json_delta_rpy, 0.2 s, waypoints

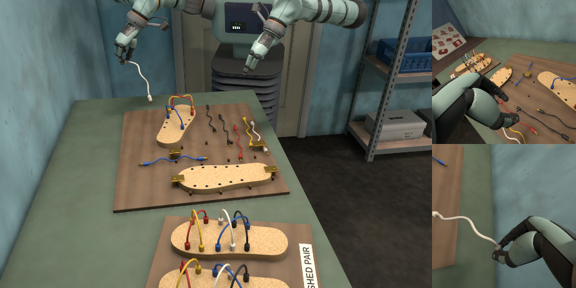R 592 -339 212, -15 -24 -96, 88 -47 -2, 0, tips 13 31 104, 14 49 105, 6 38 53. L 633 53 228, -16 -40 -90, -98 15 11, 15, tips 12 -20 105, 13 -58 105, 5 -37 63. Base. Camera 1622 146 632, -82 -15 -56, -18 98 0

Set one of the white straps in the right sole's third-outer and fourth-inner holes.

{"right": {"position": {"x": 8.4, "y": 13.6, "z": 15.3}, "rotation": {"roll": 3.9, "pitch": -2.0, "yaw": 7.4}, "thumb": {"thumb_x": 1.0, "thumb_y": 11.2, "thumb_z": -3.6}, "index": {"index_x": 1.7, "index_y": -11.0, "index_z": -4.0}, "middle": {"middle_x": 0.0, "middle_y": 0.1, "middle_z": -0.1}}, "left": {"position": {"x": 0.0, "y": 0.1, "z": 0.0}, "thumb": {"thumb_x": 0.2, "thumb_y": 0.1, "thumb_z": 0.0}, "index": {"index_x": -0.1, "index_y": -0.1, "index_z": 0.0}, "middle": {"middle_x": 0.0, "middle_y": 0.0, "middle_z": -0.8}}, "base": {"forward": 0.0, "left": -0.2, "turn_left": 0.0}}
